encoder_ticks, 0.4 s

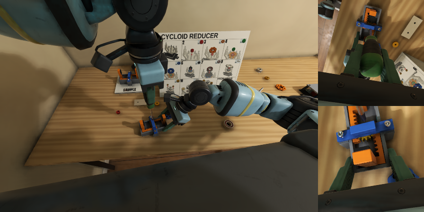R joints 88 46 -75 119 87 -60 148, 404 -63 22, -8 61 -79, 99 14 0, 56. L joints 144 11 -94 102 114 -87 6, 405 -17 226, -1 1 -100, 99 13 -1, 29. Torso joints 376. Base. Camera 196 -11 466, 56 -9 -82, -16 -99 0
3047,2567,1196,3404,3033,1363,3727,56,3683,2178,980,3207,3347,1061,2121,29,376,0,0,2048

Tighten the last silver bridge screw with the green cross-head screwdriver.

3047,2566,1196,3403,3033,1362,3727,46,3766,2169,906,3236,3416,1142,2718,0,376,0,0,2048
